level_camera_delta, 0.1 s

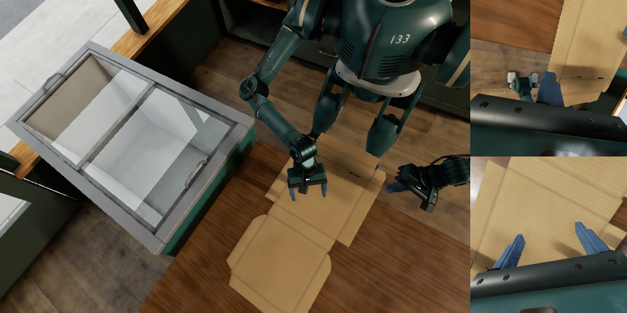R 57 924 284, 6 93 -35, -100 3 -7, 88. L 315 933 290, -48 87 10, -72 -46 51, 0. Base. Camera 1800, -18 88 43, 98 20 0

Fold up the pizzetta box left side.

R519502512501487503522 L520499508504501504501 B500500500
